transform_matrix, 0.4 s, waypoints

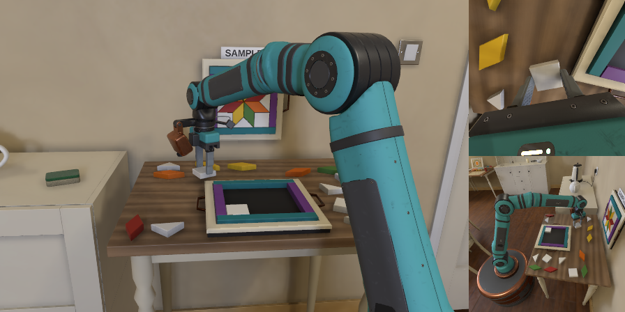R 851 72 47, 0 0 -100, -99 -15 0, 53. Base. Camera -121 414 424, 86 -39 -31, -41 -91 1
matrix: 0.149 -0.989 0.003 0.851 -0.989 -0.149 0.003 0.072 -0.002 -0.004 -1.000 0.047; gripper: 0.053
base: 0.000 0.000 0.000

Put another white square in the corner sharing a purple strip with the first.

matrix: -0.047 -0.999 0.002 0.788 -0.999 0.047 0.002 0.059 -0.002 -0.002 -1.000 0.077; gripper: 0.043
